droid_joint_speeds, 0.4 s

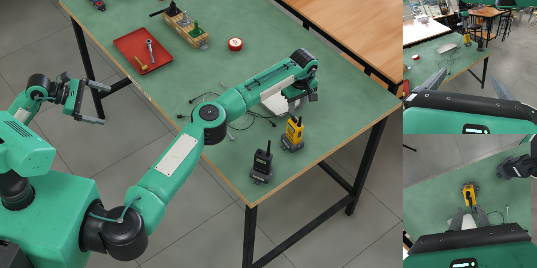R joints 92 13 92 26 -93 -91 -83, 760 -578 1039, -1 -1 -100, -70 72 0, 33. L joints 39 23 -27 121 -109 74 -28, 542 16 1124, 27 -86 -43, -95 -18 -24, 110. Torso joints 670. Camera -493 -654 2446, 59 20 -78, 28 -96 -3

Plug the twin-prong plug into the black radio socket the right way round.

[-0.05, 0.02, 0.00, -0.04, 0.03, 0.03, 0.02, 0.75, 0.00, 0.00, 0.00, 0.00, 0.00, 0.00, 0.00, 0.00, 0.000]
